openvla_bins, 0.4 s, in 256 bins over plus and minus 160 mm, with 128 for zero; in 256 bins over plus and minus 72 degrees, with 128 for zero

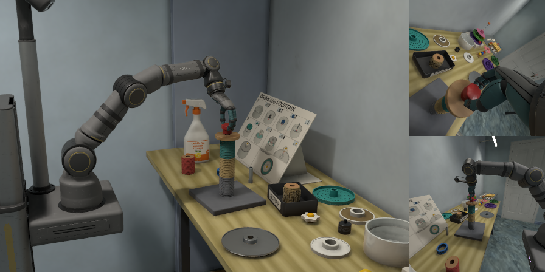R 79 -36 1692, 0 96 28, 50 24 -83, 32, tips 13 17 104, 18 62 105, 4 61 105. Base. Camera 722, 0 -96 -28

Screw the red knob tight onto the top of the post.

129 128 127 128 79 113 110 128 115 131 129 138 130 128 133 129 128 128 128
